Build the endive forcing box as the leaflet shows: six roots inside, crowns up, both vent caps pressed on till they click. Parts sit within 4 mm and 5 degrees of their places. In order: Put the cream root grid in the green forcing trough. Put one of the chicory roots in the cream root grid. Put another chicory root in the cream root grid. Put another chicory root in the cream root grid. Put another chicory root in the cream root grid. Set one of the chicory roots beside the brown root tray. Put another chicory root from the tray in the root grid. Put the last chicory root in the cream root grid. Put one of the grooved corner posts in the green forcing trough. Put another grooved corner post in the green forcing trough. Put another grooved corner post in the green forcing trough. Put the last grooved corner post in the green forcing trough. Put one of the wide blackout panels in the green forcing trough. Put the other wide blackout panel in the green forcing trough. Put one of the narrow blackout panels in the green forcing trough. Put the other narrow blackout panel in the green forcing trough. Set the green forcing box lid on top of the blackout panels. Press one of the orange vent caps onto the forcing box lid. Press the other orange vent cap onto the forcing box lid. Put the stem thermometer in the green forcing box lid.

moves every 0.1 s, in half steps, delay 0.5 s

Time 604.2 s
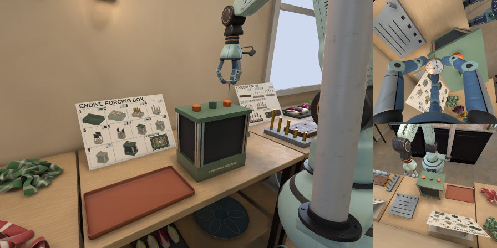C520 R545519452501600500449500414035t500474646i521512646m478513646e584435377

R463528455
R481528477
R493520493
R497510500
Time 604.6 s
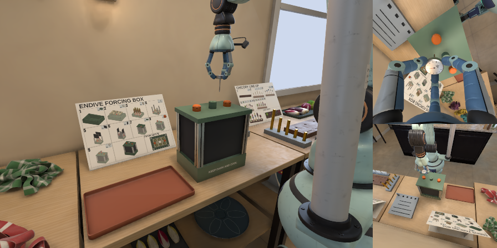C520 R533514436501600500448500414035t500474646i521512646m478513646e586434371

R500504500498500501500
hold
hold
hold
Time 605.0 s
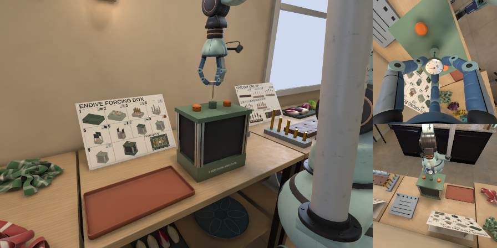C520 R526519427501600500448500415035t500474646i521512646m478513646e586434370

R500502500
R500506500500500497500
R502508499
R500510500
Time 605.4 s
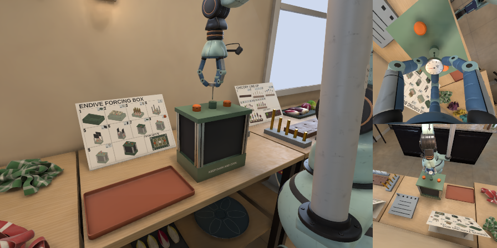C520 R526520427500600499448500415035t500474646i521512646m478513646e586434370

R500510500
R500508500
R500506500
R500506500
hold
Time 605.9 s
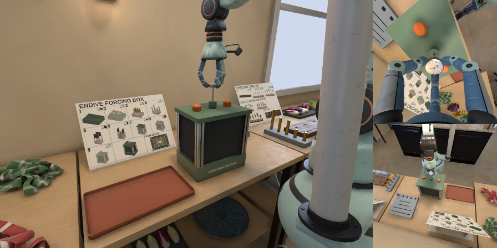C520 R526521427501600500448500415035t500474646i521512646m478513646e586434370

hold
hold
R500516500
R500532500
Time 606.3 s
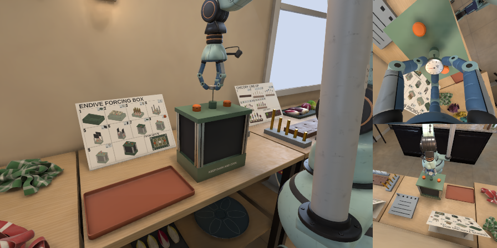C520 R527523427501600500448500415035t500474646i521512646m478513646e585434371

R500544500
R500546500
R502536499m511492495
R500520500
R500508500
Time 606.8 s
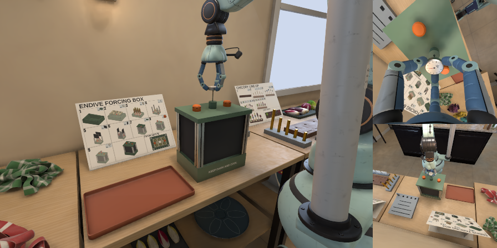C520 R527526427501600500448500415035t500474646i521512646m478513646e584434371

hold
hold
R500500500t500507498i491495497m509494497
Rt500502499i497498499m503498499
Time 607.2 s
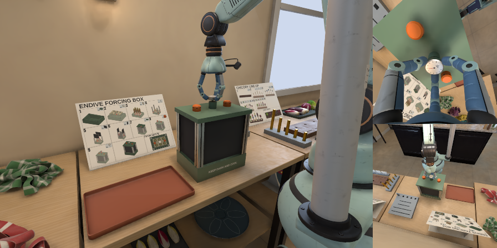C520 R527534427502600499448500415035t500474646i521512646m478513646e582435373

Rt500499500i501500500m499501500
Rt500497500i503501500m497502500
Rt500496500i504502500m496502500
hold
Ri504503500m498501500
Rt500498500m498501500
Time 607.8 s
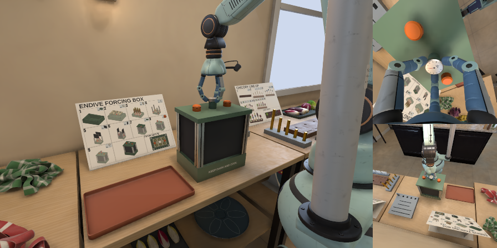C520 R526535427501600500448500415037t500473646i522512646m477513646e582435374

R500498500t500494500i507504500m495503500
R500486500t500484500i515509500m486509500
R502470499
R507452495t500489500i510506500m490506500
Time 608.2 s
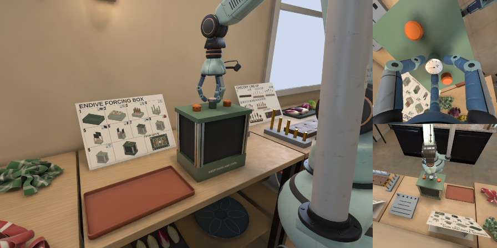C520 R527535427501600500448500415045t500469646i525514646m473515646e582435374

R512438489
R524440475
R538452460
R545460453
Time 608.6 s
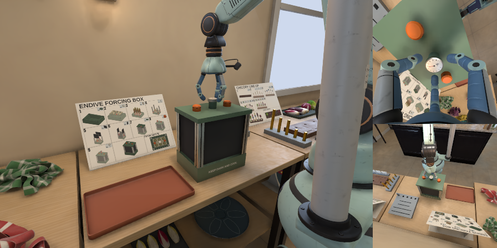C520 R527532427501600500448500415064t500459646i534520646m466520646e583435373

R546466450
R540474456
R533480467
R520488480
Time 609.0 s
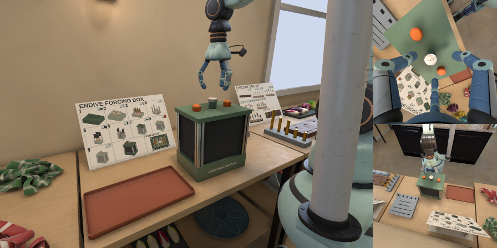C520 R532519422501600500448500415079t500452646i541524646m459524646e591432365

R511494487
R504498495
R500498500
hold
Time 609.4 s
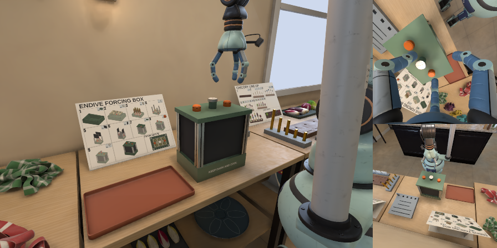C520 R541513412501600500448501415079t500452646i541524646m459524646e602432355

hold
hold
hold
hold
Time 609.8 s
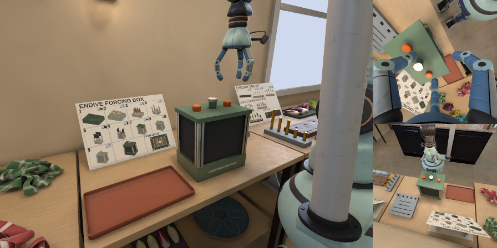C520 R542512411501600500448500415079t500452646i541524646m459524646e603432353

hold
hold
hold
hold
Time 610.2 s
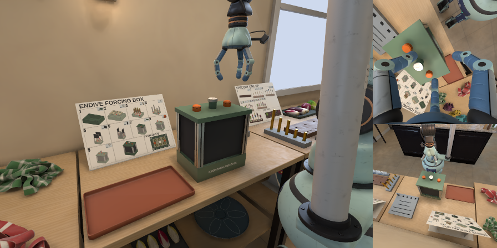C520 R542512411501600500448500415079t500452646i541524646m459524646e603432354

hold
hold
hold
hold
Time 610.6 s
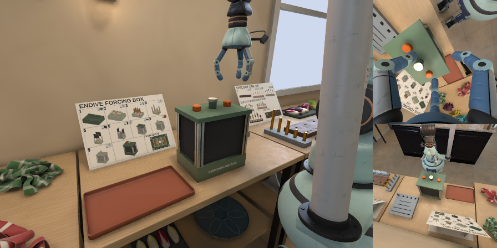C520 R542512411501600500448500415079t500452646i541524646m459524646e603432354

done
